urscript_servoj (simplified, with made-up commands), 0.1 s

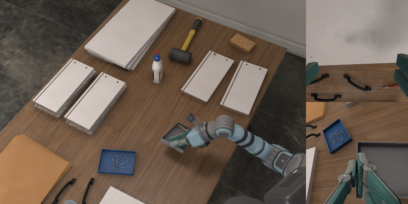R joints 13 31 120 -140 81 30, 477 -257 123, 68 25 -69, -4 -93 -37, 1. L joints 69 0 46 0 -115 0, 552 212 159, 0 0 -100, 0 100 0, 120. Torso joints 276. Camera 151 397 1413, 31 -49 -81, -86 -50 -3
right: servoj([0.2231, 0.5377, 2.0920, -2.4454, 1.4207, 0.5245])
right: rq_move(252)
left: servoj([1.1985, -0.0011, 0.8109, -0.0027, -2.0083, -0.0010])
left: rq_move(0)
set_torso([0.276])

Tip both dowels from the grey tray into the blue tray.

right: servoj([0.3369, 0.3456, 2.0141, -2.5361, 1.4842, 0.5003])
right: rq_move(254)
left: servoj([1.1996, 0.0000, 0.8074, -0.0006, -2.0071, -0.0013])
